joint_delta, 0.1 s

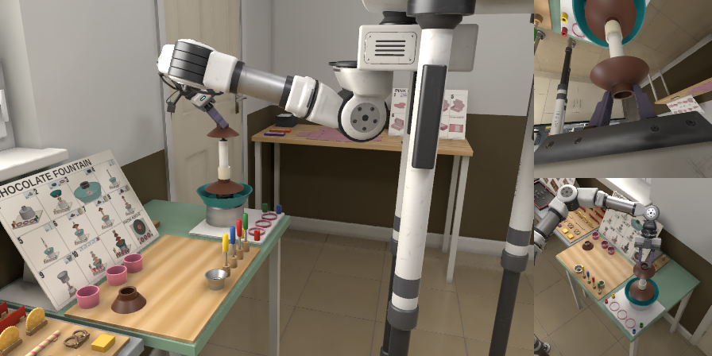R joints -20 107 97 82 33 82 -93, 671 -297 336, -50 -38 -78, 61 -79 0, 37. Torso joints 673. Base. Camera 176 947 562, 26 -92 -29, -96 -27 0

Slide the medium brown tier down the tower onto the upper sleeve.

R500486512507512484506487
